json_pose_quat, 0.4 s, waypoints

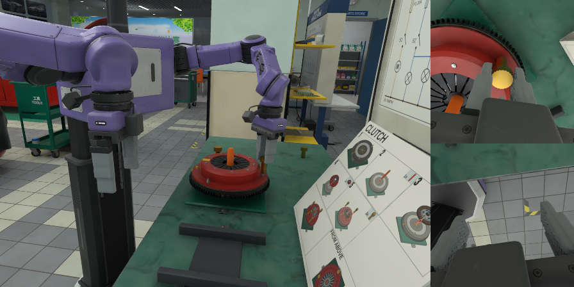R 410 -280 186, 2 1 -100, 49 -87 0, 94. L 511 143 123, -1 0 -100, 91 -42 -1, 27. Base. Camera 823 -564 401, -54 78 -30, 81 58 4
{"right": {"position": [0.410, -0.280, 0.186], "rotation": [0.004, -0.967, -0.255, -0.009], "gripper": 0.094}, "left": {"position": [0.511, 0.143, 0.123], "rotation": [0.001, -0.843, -0.538, 0.003], "gripper": 0.027}, "base": [0.000, 0.000, 0.000]}

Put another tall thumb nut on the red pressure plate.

{"left": {"position": [0.511, 0.143, 0.117], "gripper": 0.017}}
